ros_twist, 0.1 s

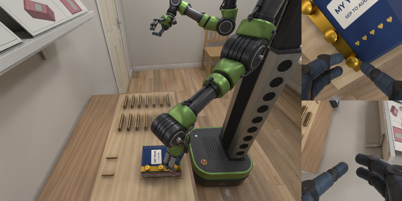R 501 -193 1215, 70 68 -21, 15 15 98, 11, tips 0 -14 145, 12 14 147, -12 14 147. L 450 487 888, 9 10 -99, -70 -70 -13, 25, tips 0 22 146, 12 -21 146, -12 -21 147. Base. Camera 505 800 1452, 4 -79 -62, -100 0 -7

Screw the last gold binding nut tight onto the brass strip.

right_twist: {linear: {x: 0.000, y: 0.000, z: 0.000}, angular: {x: 0.00, y: 0.00, z: 0.00}}
right_gripper: {position: 0.011}
right_thumb: {thumb_x: 0.000, thumb_y: 0.000, thumb_z: 0.000}
right_index: {index_x: 0.000, index_y: 0.000, index_z: 0.000}
right_middle: {middle_x: 0.000, middle_y: 0.000, middle_z: 0.000}
left_twist: {linear: {x: 0.011, y: -0.004, z: 0.001}, angular: {x: -0.03, y: -0.08, z: 2.19}}
left_gripper: {position: 0.025}
left_thumb: {thumb_x: 0.000, thumb_y: 0.000, thumb_z: 0.000}
left_index: {index_x: 0.000, index_y: 0.000, index_z: 0.000}
left_middle: {middle_x: 0.000, middle_y: 0.000, middle_z: 0.000}
cmd_vel: {linear: {x: 0.000, y: 0.000}, angular: {z: 0.00}}
